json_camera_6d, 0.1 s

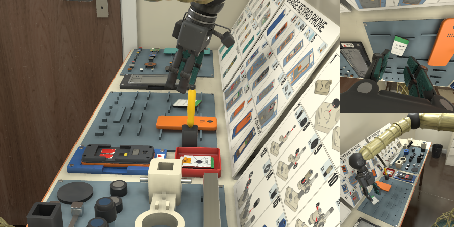R 28 -82 1043, -26 82 52, -39 40 -83, 47. Base. Camera 404, 0 -92 -39
{"arm": {"position": [0.028, -0.082, 1.043], "rotation": [0.886, 0.414, -0.210, -0.385, 0.402, -0.831], "gripper": 0.047}, "base": [0.000, 0.000, 0.000]}

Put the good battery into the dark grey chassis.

{"arm": {"position": [0.027, -0.068, 1.054], "rotation": [0.878, 0.428, -0.216, -0.400, 0.405, -0.822], "gripper": 0.047}, "base": [0.000, 0.000, 0.000]}
